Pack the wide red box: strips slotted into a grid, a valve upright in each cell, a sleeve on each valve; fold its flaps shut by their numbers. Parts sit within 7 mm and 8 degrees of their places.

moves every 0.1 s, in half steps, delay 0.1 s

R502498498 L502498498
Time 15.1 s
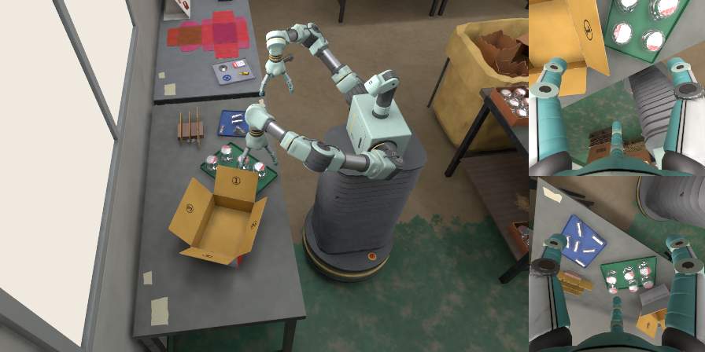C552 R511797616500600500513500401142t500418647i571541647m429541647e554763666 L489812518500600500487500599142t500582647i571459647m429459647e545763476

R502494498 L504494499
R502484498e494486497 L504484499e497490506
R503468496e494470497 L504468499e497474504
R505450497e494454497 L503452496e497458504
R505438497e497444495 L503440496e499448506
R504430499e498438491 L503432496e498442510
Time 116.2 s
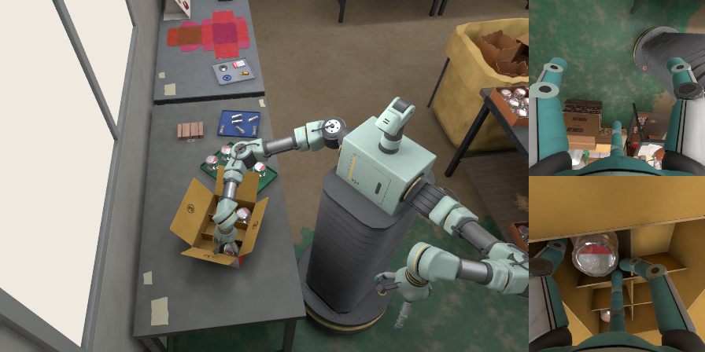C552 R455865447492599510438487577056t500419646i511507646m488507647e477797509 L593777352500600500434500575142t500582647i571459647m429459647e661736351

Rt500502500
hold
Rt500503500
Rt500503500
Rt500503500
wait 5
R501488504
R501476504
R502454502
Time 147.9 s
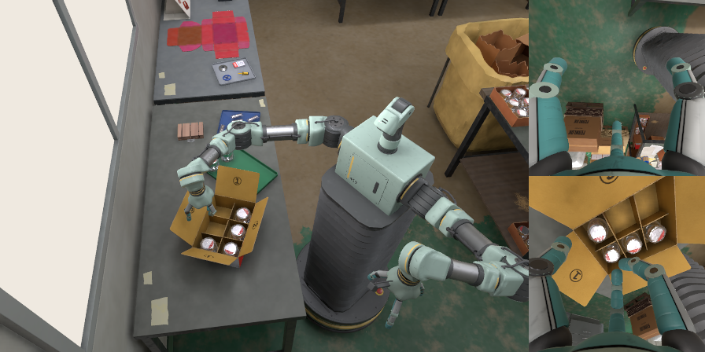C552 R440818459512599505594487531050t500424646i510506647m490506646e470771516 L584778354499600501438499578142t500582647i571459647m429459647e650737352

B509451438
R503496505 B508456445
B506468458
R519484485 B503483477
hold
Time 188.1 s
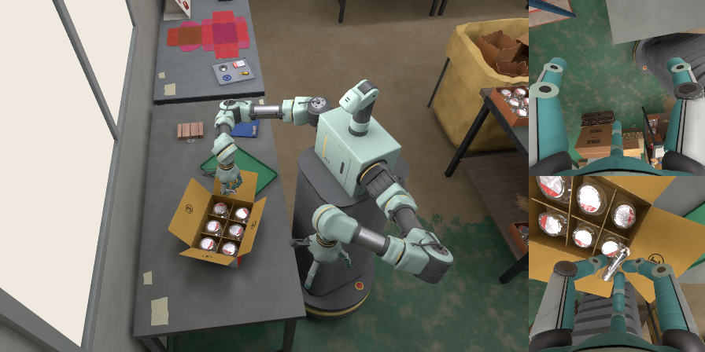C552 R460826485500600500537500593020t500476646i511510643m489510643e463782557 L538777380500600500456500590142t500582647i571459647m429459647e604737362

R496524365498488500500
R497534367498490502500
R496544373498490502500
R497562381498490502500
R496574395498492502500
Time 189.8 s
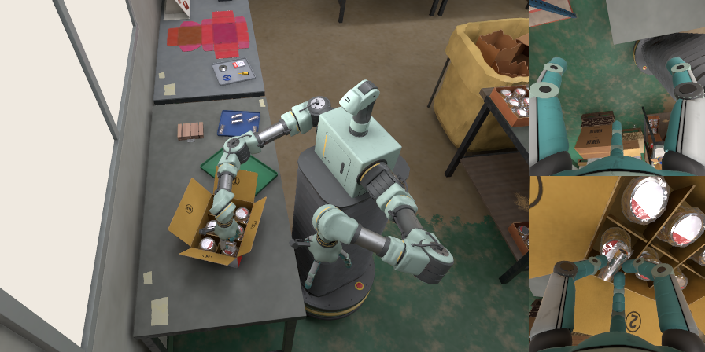C552 R459852441500600500525500597020t500476646i511510643m489510643e470792512 L538777380500600500456500590142t500582647i571459647m429459647e604737362

hold
hold
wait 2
R501502504
R503510507
R502522509
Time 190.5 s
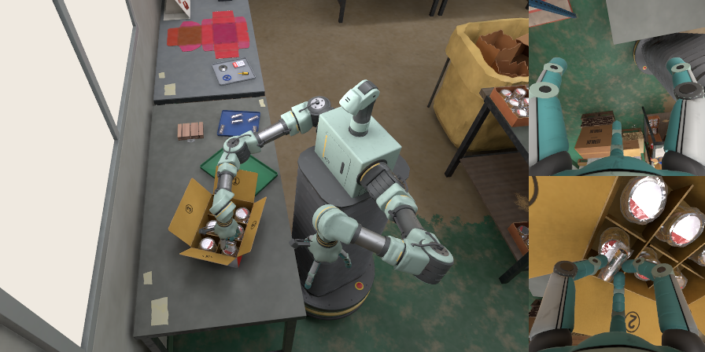C552 R459852442500600500525500597020t500476646i511510643m489510643e470792512 L538777380500600500456500590142t500582647i571459647m429459647e604737362

R502534509
R501536506
R501534504
R502526502
R502520502
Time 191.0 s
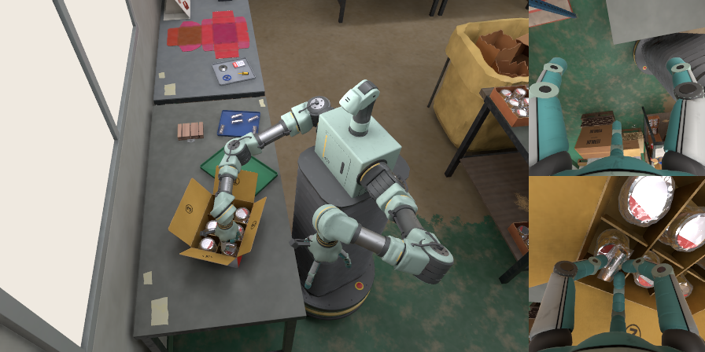C552 R459859443500600500525500597020t500476646i511510643m489510643e471796513 L538777380500600500456500590142t500582647i571459647m429459647e604737362

R502510502
hold
hold
hold
Rm501496499
Rt500506497i502497500m498498500
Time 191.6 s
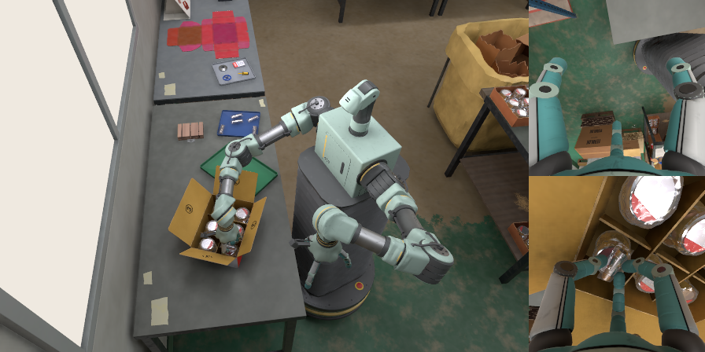C552 R459862443500600500525500597020t500476646i511510643m489510643e471798513 L538777380500600500456500590142t500582647i571459647m429459647e604737362

Rt500500499i508501503m491501503
Rt500496500i512504504m487504504
Rt500495500i512503503m487504503
Rt500496501i510503502m490503502
Rt500499501i504501501m496501501
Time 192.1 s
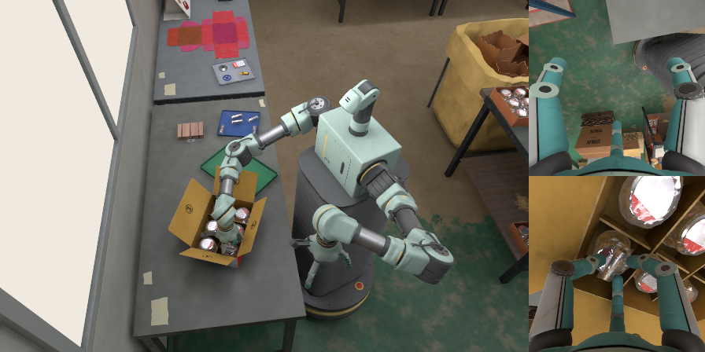C552 R459861443500600500525500597036t500473646i521513646m478514646e471798513 L538777380500600500456500590142t500582647i571459647m429459647e604737362

R502498502i501500500m499500500
R502496502t500501500i499500500m501499500
R502488502
R501476504
R501454506500502500500
R500434512500504500500
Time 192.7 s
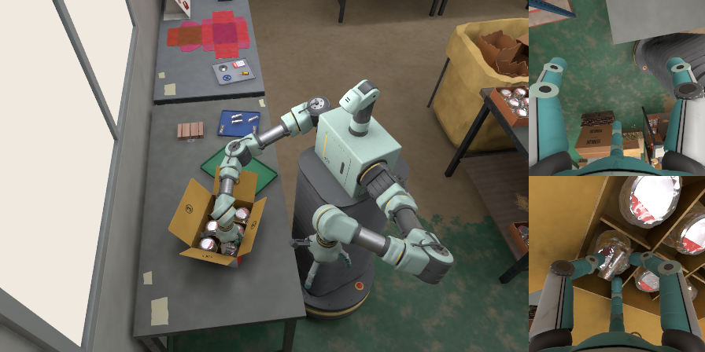C552 R459860443500600500525500597041t500472647i525514647m475514647e471797513 L538777380500600500456500590142t500582647i571459647m429459647e604737362

R499410526500508500500
R497396544500514500500
R497392569500520500500e472446562
R495398591500522500500e472452580
R495414611500524500500
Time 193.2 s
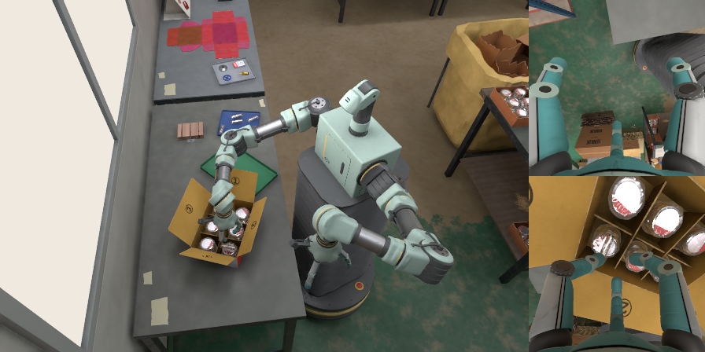C552 R458843449500600500532500595041t500472647i525514647m475514647e466787519 L538777380500600500456500590142t500582647i571459647m429459647e604737362

R494430623500526500500
R497446632500528498500
R498456636500528498500
R500466638502528498500
R504474639502526500500
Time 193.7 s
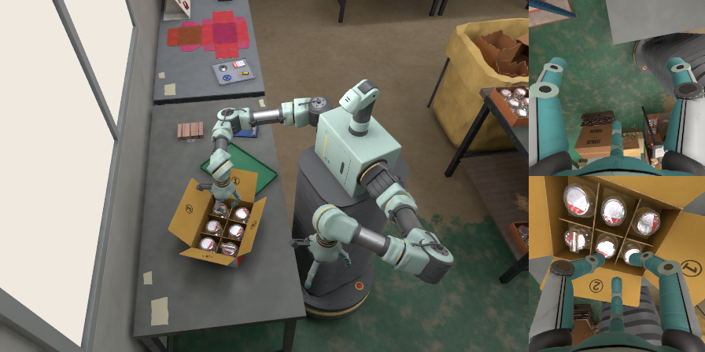C552 R457828474500600499550501587041t500472647i525514647m475514647e462780544 L538777380500600500456500590142t500582647i571459647m429459647e604737362

R505480640502526500500e520502626
R507486642500528500500
R509488642500528498500
R511490643500528498500
R513490641500526498500
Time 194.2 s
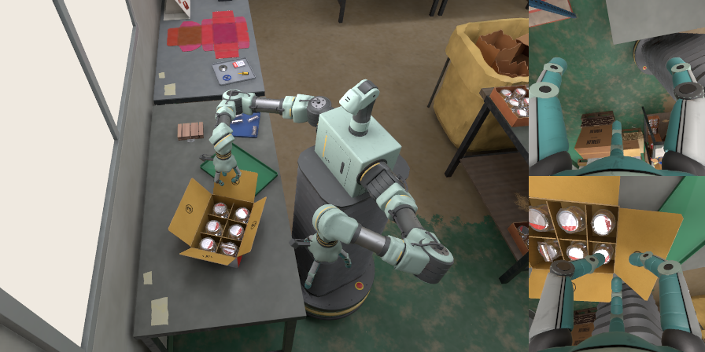C552 R457825503499600500566501575041t500472647i525514647m475514647e467780572 L538777380500600500456500590142t500582647i571459647m429459647e604737362

R518490640500526500500
R520490640502528500500
R522490639502528500500
R524490639502528500500
R526492638500528500500
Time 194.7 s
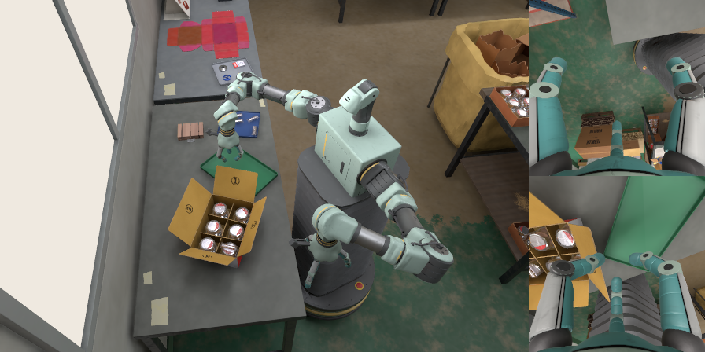C552 R460823533500600500580500560041t500472647i525514647m475514647e481777599 L538777380500600500456500590142t500582647i571459647m429459647e604737362

R528490638500528500500
R531490636500526500500
R534490637500526500500
R537490636500526498500
R539492636500528500500
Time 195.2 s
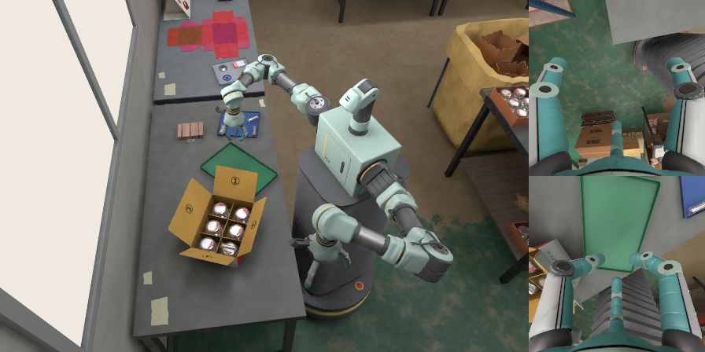C552 R465821562500600500590501543041t500472647i525514647m475514647e504771621 L538777380500600500456500590142t500582647i571459647m429459647e604737362

R539498634502528500500
R541506634502528500500e617470539
R543512633502526500500
R546524629500526500500
R547536625500526500500
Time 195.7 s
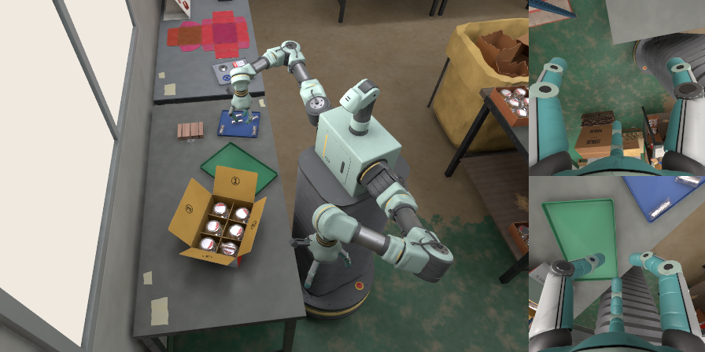C552 R473822591500600500597500524041t500472647i525514647m475514647e530763632 L538777380500600500456500590142t500582647i571459647m429459647e604737362

R547554617500528500500
R544570608500528500500e566506507
R539588593502526500500e550522506
R535602580502526500500e534532505
R529616563502522500500e518536503
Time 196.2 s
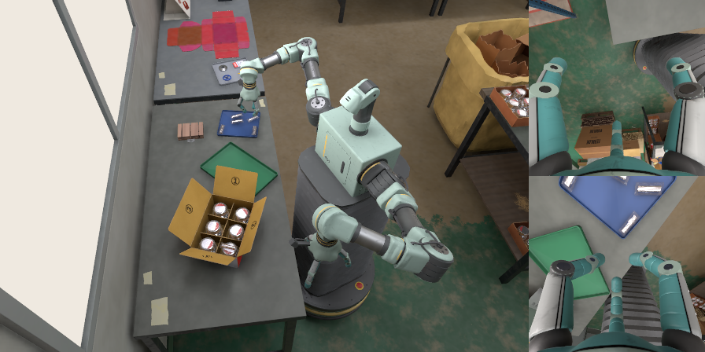C552 R482834616500600499600500505041t500472647i525514647m475514647e548762635 L538777380500600500456500590142t500582647i571459647m429459647e604737362

R521620547500518500500e499542504
R515614529500512500500
R509598516502508500500
R507576507
R506550503
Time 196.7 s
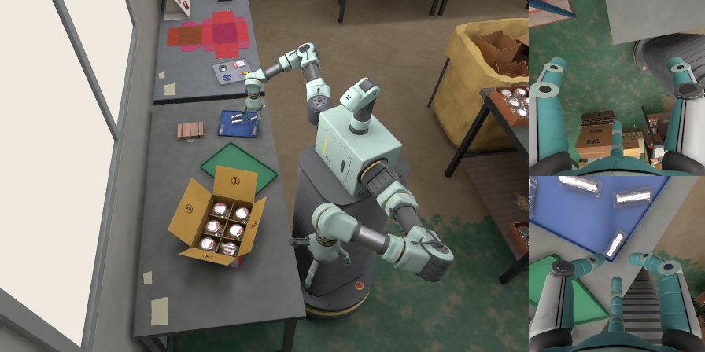C552 R485859625500600500600500492041t500472647i525514647m475514647e548770635 L538777381500600500456500590142t500582647i571459647m429459647e604736362

R504522501500502502500
hold
hold
R502498498500500500500
R502498498
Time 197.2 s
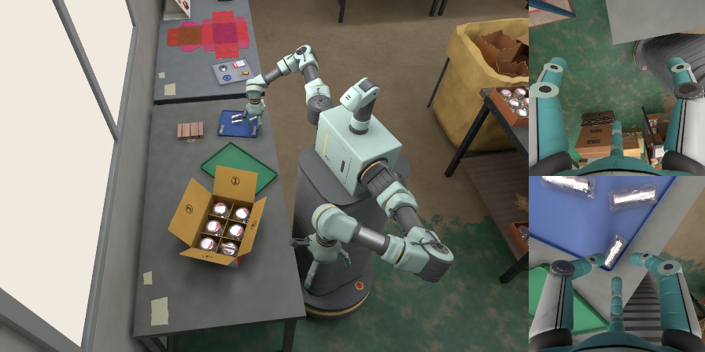C552 R486865626500600500600500491041t500472647i525514647m475514647e547772635 L538777381500600500456500590142t500582647i571459647m429459647e604736362

hold
hold
hold
R503496496
hold
hold
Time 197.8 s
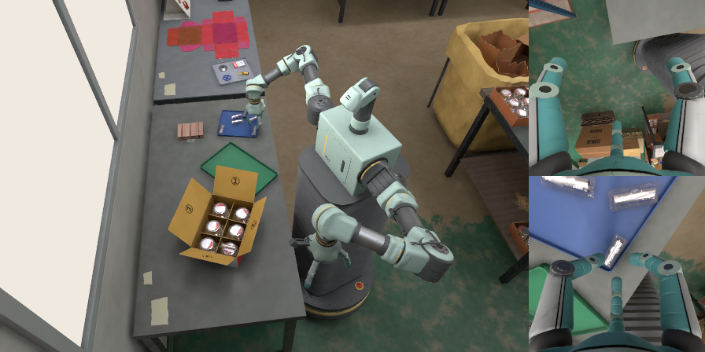C552 R486866626500600500600500491041t500472647i525514647m475514647e546772635 L538777381500600500456500590142t500582647i571459647m429459647e604736362

hold
R502508498t500498500i501501500m499501500
R500520498500498500500
R498538498500496500500
R496548497
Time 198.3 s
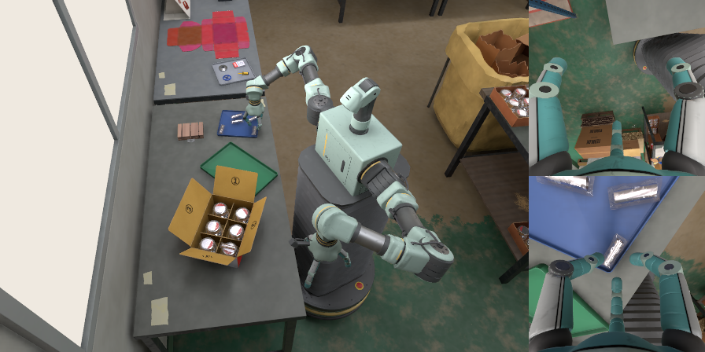C552 R486868625500600500600500491043t500470647i526515647m475515647e546772635 L538777380500600500456500590142t500582647i571459647m429459647e604736362

R494542499
R490528500
R484512501
R481504502
R479500502
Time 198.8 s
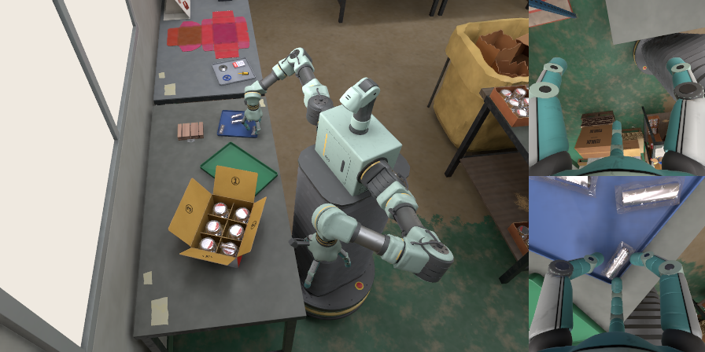C552 R483875625500600500600500492044t500470647i526515647m474515647e540775634 L538777381500600500456500590142t500582647i571459647m429459647e604736362

R479500502
R492502500
R504506499e500508500
R513510498
R513512498
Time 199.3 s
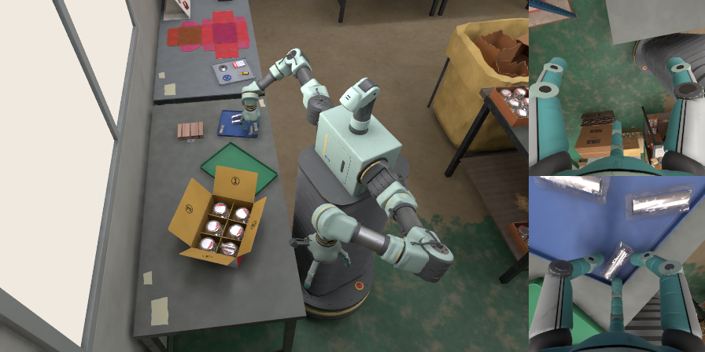C552 R481876625500600500600500492044t500470647i526515647m474515647e537775634 L538777381500600500456500590142t500582647i571459647m429459647e604736362

hold
hold
hold
Rt500505500i496497500m504498500
Rt500512500i490494500m509495500
Rt500505498i495497498m505497498
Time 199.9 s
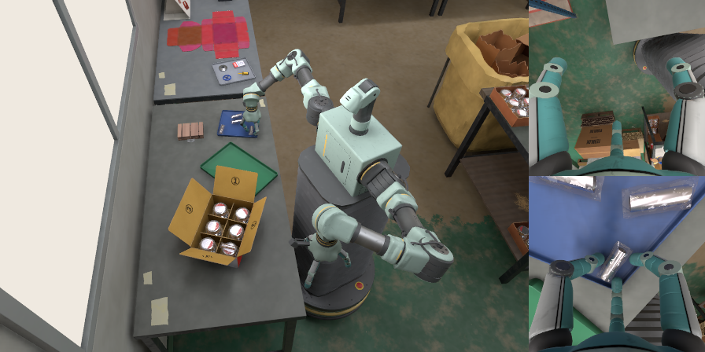C552 R482878625500600500600500492039t500473647i524514647m476514647e537776634 L538777380500600500456500590142t500582647i571459647m429459647e604736362

Rt500507497i491495496m509494496
Rt500509495i490493494m511493494
hold
Rt500510496i494494497m507494497
Rt500510497
